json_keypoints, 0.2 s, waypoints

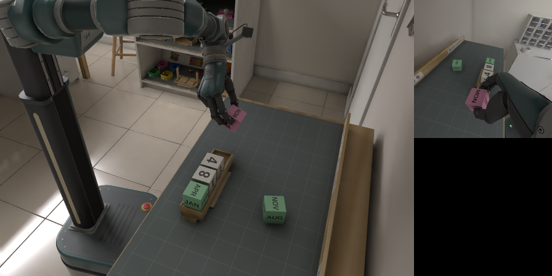R 510 -71 126, 46 -10 -88, -25 -97 -2, 39, tips 15 18 124, 24 72 125, 7 72 125, -10 43 56, -22 42 51. Base. Camera 605 -775 658, -17 74 -66, 97 23 1
{"arm": {"points": [454.3, -58.7, 231.5, 517.2, -42.2, 126.5, 502.6, -99.0, 125.1], "thumb": [14.7, 18.2, 124.3], "index": [23.8, 71.8, 125.3], "middle": [6.7, 72.0, 125.5], "ring": [-9.8, 42.9, 55.8], "little": [-21.8, 41.7, 51.0]}, "base": [0.0, 0.0, 0.000]}

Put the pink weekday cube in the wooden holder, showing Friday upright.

{"arm": {"points": [487.8, -88.8, 244.2, 519.8, -80.8, 126.8, 491.7, -113.6, 124.8], "thumb": [16.8, 38.2, 120.3], "index": [22.7, 62.0, 123.2], "middle": [6.0, 61.9, 122.3], "ring": [-9.9, 43.1, 55.4], "little": [-21.1, 41.0, 51.9]}, "base": [0.1, -0.2, 0.000]}
